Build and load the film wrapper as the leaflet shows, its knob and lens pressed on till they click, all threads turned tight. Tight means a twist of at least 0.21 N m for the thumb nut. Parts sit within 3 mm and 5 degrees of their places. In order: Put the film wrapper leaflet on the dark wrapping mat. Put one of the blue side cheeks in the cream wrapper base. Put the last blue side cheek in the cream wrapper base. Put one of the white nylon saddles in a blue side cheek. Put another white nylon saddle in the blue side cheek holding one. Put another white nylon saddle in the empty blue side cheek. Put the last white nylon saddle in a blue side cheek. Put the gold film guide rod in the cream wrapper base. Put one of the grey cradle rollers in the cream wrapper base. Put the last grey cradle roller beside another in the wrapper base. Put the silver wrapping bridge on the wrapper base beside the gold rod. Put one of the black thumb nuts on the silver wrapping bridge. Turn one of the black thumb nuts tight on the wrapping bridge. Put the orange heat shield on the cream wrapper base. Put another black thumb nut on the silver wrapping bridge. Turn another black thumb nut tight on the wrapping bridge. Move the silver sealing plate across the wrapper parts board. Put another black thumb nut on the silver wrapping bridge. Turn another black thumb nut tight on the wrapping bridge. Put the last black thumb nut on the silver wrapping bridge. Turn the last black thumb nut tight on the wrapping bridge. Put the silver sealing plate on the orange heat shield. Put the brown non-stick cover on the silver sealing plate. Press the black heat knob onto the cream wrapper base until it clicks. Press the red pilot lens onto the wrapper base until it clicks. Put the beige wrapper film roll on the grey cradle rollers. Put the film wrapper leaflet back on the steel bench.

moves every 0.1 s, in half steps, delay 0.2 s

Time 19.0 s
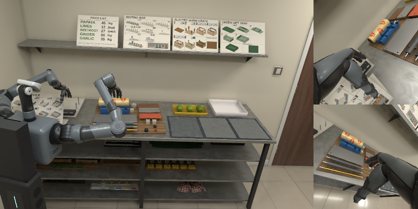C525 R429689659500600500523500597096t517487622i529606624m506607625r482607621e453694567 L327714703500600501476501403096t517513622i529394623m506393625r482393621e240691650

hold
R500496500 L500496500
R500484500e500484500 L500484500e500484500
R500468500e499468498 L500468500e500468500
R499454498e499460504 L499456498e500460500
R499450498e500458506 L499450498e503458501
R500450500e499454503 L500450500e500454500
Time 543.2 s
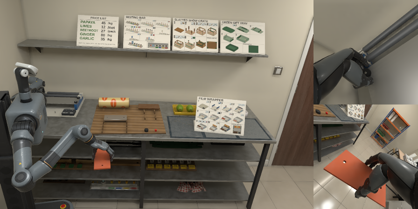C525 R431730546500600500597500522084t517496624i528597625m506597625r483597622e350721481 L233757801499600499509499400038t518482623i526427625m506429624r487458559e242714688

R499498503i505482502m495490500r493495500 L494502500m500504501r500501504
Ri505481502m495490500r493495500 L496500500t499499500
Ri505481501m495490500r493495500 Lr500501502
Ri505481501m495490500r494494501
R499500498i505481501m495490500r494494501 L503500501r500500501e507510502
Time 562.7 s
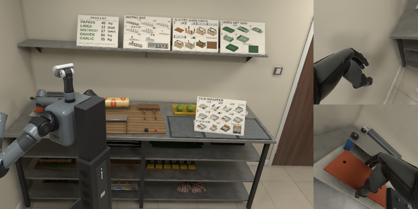C525 R261767754500600502493498600084t516496624i528596625m506597625r483597622e353723707 L241731584500600500589500455037t516480623i526426625m506426625r487460567e305722502

Ri505482502m495490500r494494501
Ri505481501m495490500r494494501
Ri505481501m495490500r494494501
Ri505482501m495490500r494494501
Ri505482502m495490500r494495501
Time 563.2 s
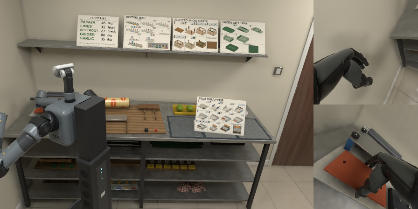C525 R261768754500600502493498600084t516496624i528596625m506597625r483597621e352723707 L241731584500600500589500455037t516480623i526426625m506426625r487460567e305722502

Ri505482502m495490500r494495501
R501500499i505482502m495490500r494495501
R501506499i505481501m495490500r493495501
R500510500499500501500i505481501m495490500r493495500
R500510500i505482501m495490500r493495500
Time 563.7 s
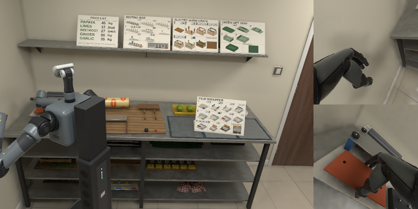C525 R261768754500600502493498600084t516496624i528597625m506597625r483597622e353723707 L241731584500600500589500455037t516480623i526426625m506426625r487460567e305722502

R500508500t502532501i505482502m495490500r493495500
Ri505482502m495490500r494494501
Ri505482502m495490500r494494501
Ri505481501m495490500r494494501
Ri505481501m495490500r494494501
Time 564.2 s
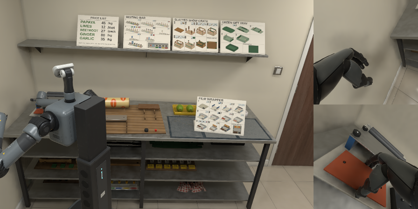C525 R261770754499600502493498600084t516496624i528597625m506597625r483597621e353724707 L241731584500600500589500455037t516480623i526426625m506426625r487460567e305722502

R500500500i505482501m495490500r494494501
R500506500i505482501m495490500r494494501
R501510501i505482502m495490500r494494501
R503512500i505482502m494490500r494495501
R501508499i505482502m494490500r494495501
Ri505481501m494490500r493495501
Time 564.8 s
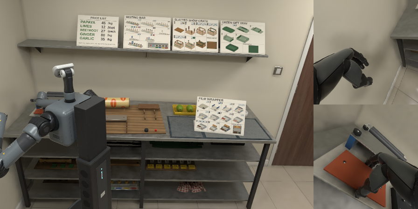C525 R261771754499600502493498600084t516496624i528596625m506597625r483597622e353724706 L241731584500600500589500455037t516480623i526426625m506426625r487460567e305722502

Ri505481501m494490500r493495501
Ri505481501m494490500r493495501
Ri505482502m494490500r493495500
R500504500t501521502i503488502m498493501r498497500
Rt500505501i501497501m499498500r499499500
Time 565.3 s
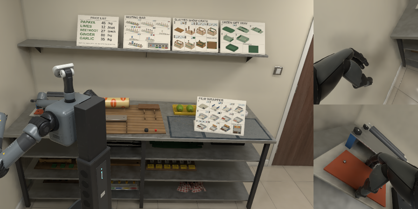C525 R261772754499600502493498600084t516496624i528596625m506597625r483597622e353724706 L241731584500600500589500455037t516480623i526426625m506426625r487460567e305722502

Rt500499500i500501500m500501500r500501500
Rt500499500i500501500m500502500r500502500
Rt500499500i500502500m500502500r500502500
Rt500499500i500502500m500503500r500503501
Rt500497499i500503500m500505500r500503501
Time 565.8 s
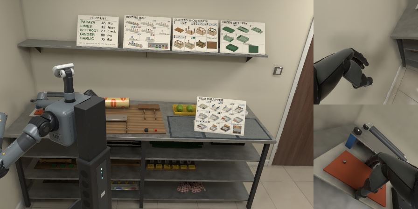C525 R261772754499600502493498600088t516493624i528598625m506598625r483599621e352724706 L241731583500600500589500455037t516480623i526426625m506426625r487460567e305722502

Rm500505500r500501500
Rt501497499m500505500
hold
Rt501500500
Rt500501500m500501501
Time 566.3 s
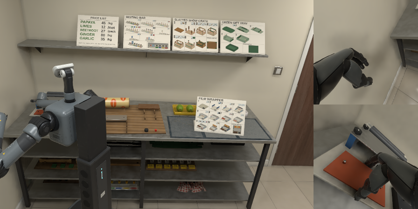C525 R261772754499600502493498600095t516491623i529602625m506603624r483601622e353724706 L241731583500600500589500455037t517480623i526426625m506426625r487460567e305722502

hold
hold
hold
Rt500501501
Rm500499500
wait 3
